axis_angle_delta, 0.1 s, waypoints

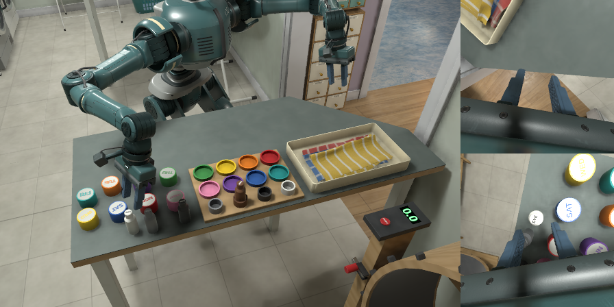R 398 -624 114, -4 -30 -95, -100 9 1, 44. L 544 159 144, 25 -1 -97, -97 5 -25, 39. Base. Camera 1006 -916 822, -50 55 -67, 75 66 -2

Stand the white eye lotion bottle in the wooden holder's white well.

right position: 0.2 -0.7 -2.3; rotation: -0.01 -0.09 -1.00 5.2
left position: 0.0 0.0 0.0
base: 0.0 0.0 0.0
